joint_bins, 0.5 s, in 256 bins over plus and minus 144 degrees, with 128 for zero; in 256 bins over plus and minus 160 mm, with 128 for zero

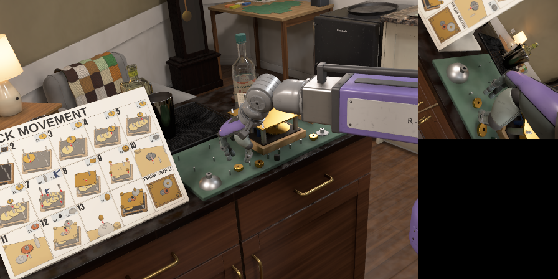R joints -44 90 46 -14 -53 4, 533 416 56, 13 -16 -98, 76 65 0, 34, tips 15 23 122, 24 72 123, 6 72 123, -8 32 78, -18 32 70. Torso joints 710. Base. Camera -411 626 599, 88 -13 -45, -21 -97 -12

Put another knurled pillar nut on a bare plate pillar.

128 126 131 128 130 128 93 128 128 128 128 128 128 128 128 128 128 128 128 128 128 128 128 128 128 128
